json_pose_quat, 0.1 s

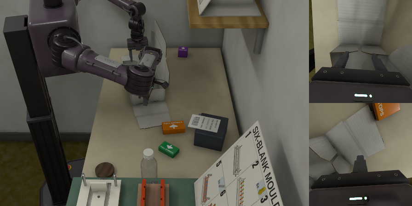R 388 -115 85, -7 10 -99, -46 -88 -6, 0. L 434 265 94, 1 0 -100, 100 -6 1, 69. Base. Camera 131 -1415 1174, 17 75 -64, 97 -24 -2
{"right": {"position": [0.388, -0.115, 0.085], "rotation": [0.041, -0.970, 0.237, 0.044], "gripper": 0.000}, "left": {"position": [0.434, 0.265, 0.094], "rotation": [0.003, 0.729, 0.684, 0.004], "gripper": 0.069}, "base": [0.000, 0.000, 0.000]}

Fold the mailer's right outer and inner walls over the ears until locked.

{"right": {"position": [0.395, -0.150, 0.068], "rotation": [0.021, -0.986, 0.165, 0.028]}, "left": {"position": [0.431, 0.265, 0.086], "rotation": [0.002, 0.729, 0.684, -0.001]}}
